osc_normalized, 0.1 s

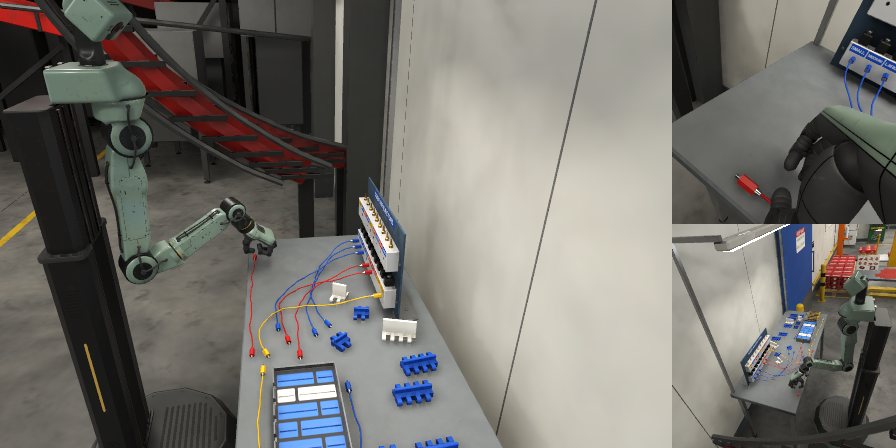R 416 214 44, -19 26 -95, 98 15 -15, 13, tips 22 34 129, 23 79 131, 8 53 90, -13 48 80. Base. Camera 387 -1327 885, 19 88 -43, 98 -21 1

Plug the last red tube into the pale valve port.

[-0.011, 0.028, -0.024, 0.000, 0.000, 0.000, 0.77, 0.000, 0.000, 0.000, 0.000, 0.000, 0.000, 0.000, 0.000, 0.000, 0.000, 0.000, 0.000, 0.000, 0.000, 0.000]
